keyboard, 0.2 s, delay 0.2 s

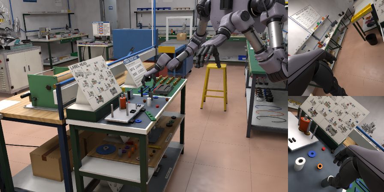R 27 510 1857, -3 100 0, -99 -3 12, 42, tips 15 18 124, 23 75 125, 5 76 125, -11 40 67, -27 38 59. L 281 228 1159, -3 98 -21, 90 12 41, 96, tips 15 12 123, 26 -105 124, 5 -106 125, -16 -106 122, -40 -102 103. Base. Camera 1424, -1 30 95, 100 2 0

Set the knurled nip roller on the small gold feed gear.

R> d2 f3 w3
